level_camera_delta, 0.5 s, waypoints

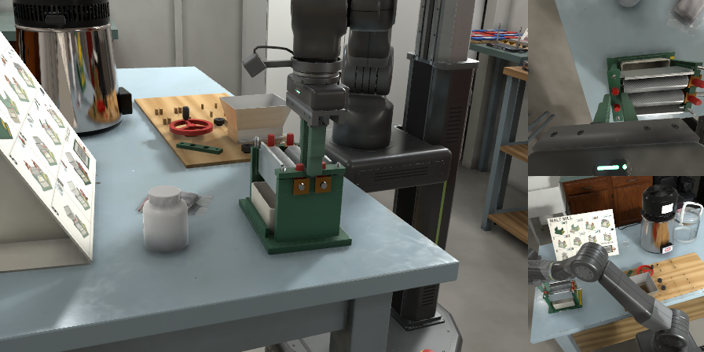R 76 295 809, 0 100 0, -27 0 96, 19. Base. Camera 1256, 1 36 93, 100 -3 0

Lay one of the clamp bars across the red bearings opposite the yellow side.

R501504501500500500515 B500500500
